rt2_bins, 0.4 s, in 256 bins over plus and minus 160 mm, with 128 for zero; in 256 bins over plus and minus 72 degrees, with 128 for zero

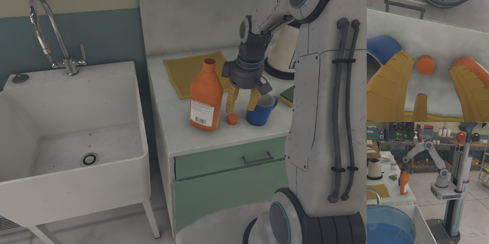R 464 -65 973, 0 0 -100, -45 89 0, 56. Camera -28 231 1452, 68 -16 -71, -22 -97 1

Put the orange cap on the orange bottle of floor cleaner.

0 141 128 83 128 128 128 115
